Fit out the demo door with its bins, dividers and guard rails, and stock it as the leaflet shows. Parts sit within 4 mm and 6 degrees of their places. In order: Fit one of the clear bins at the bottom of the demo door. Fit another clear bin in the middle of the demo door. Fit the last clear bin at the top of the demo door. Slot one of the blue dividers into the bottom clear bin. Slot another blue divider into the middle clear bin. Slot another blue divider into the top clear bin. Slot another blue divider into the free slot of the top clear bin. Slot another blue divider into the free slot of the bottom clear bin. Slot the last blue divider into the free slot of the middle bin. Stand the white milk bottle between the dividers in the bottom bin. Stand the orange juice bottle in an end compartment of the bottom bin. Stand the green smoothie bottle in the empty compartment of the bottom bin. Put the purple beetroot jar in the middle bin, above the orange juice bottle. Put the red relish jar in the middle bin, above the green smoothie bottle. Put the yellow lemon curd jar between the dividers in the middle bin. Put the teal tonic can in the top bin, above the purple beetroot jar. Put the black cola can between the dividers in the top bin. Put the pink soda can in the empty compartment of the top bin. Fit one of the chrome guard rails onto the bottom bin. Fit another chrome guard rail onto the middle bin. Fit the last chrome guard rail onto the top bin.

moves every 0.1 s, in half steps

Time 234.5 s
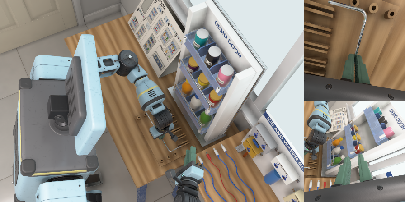C564 R544807347516528595542411519017e494828242 L524919398502600496413500451005e480848464

L503428492479476488500e481480544
L501426493477474487500e478484544
L502424491476474486500e478484541
L503424492476474486500
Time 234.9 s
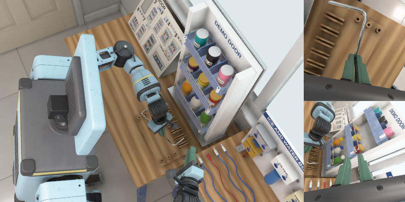C564 R545807347516528595542411519017e494828242 L524903397515597480424498435005e476844474

L504426495477472487500
L504428495477472487500
L504428495477474487500
L504428498477474487500
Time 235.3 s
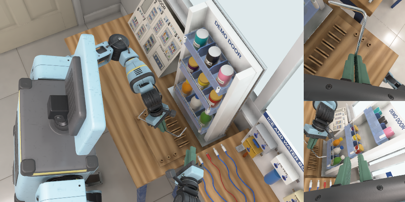C564 R544807347516528595542411519017e494828242 L525886396530590468439492421005e471841481

L504428501478474485500
L504428501477474487500
L504426501476474486500e483488522
L505428504476474486500e482488519
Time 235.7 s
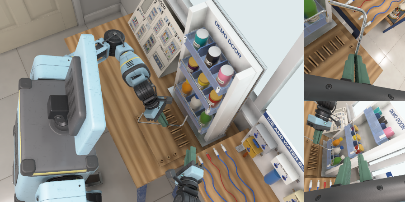C564 R545807347516528595542411519017e494828242 L526870396547580461456483412005e467839486

L503428505477474487500e485492516
L505428507477474487500e488494511
L505432507477474487500e490496510
L505428509476474486500
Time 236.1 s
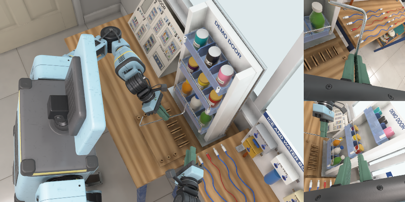C564 R544807347516528595542411519017e494828242 L527854397562567459472470409005e464838488

L504430511476474486500
L504432511477474487500
L506430512476474486500
L507430513476474486500
